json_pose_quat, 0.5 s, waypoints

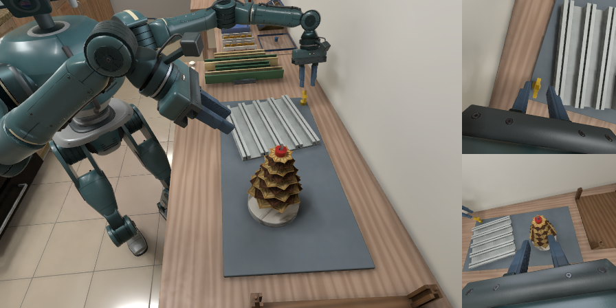R 589 121 334, 41 59 -70, 82 -57 1, 34. L 432 653 108, 27 -17 -95, -57 -82 -1, 30. Base. Camera 876 -109 635, -52 44 -73, 67 74 -4
{"right": {"position": [0.589, 0.121, 0.334], "rotation": [0.176, -0.815, -0.431, -0.346], "gripper": 0.034}, "left": {"position": [0.432, 0.653, 0.108], "rotation": [0.044, 0.942, -0.294, 0.156], "gripper": 0.030}, "base": [0.000, 0.000, 0.000]}

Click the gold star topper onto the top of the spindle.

{"right": {"position": [0.588, 0.121, 0.334]}, "left": {"position": [0.425, 0.655, 0.054], "rotation": [0.044, 0.942, -0.295, 0.157]}}
